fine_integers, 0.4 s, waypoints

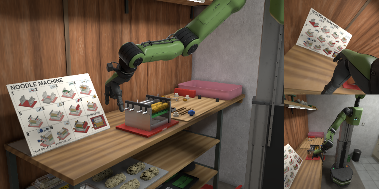R 417 -586 201, 0 0 -100, -52 -85 0, 72, tips 15 -12 123, 15 105 124, 6 44 74, -10 41 66. Base. Camera 1288 -58 469, -88 -42 -22, -43 90 0
41744,-58625,20109,-30249,8466,-54,7186,1479,-1236,12293,1475,10542,12373,626,4360,7448,-981,4060,6608,0,0,0

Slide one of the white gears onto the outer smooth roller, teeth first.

41576,-58628,20236,-30241,8461,-105,7166,1480,-1254,12313,1467,10560,12370,588,4309,7414,-975,4046,6529,-6759,773,-2371
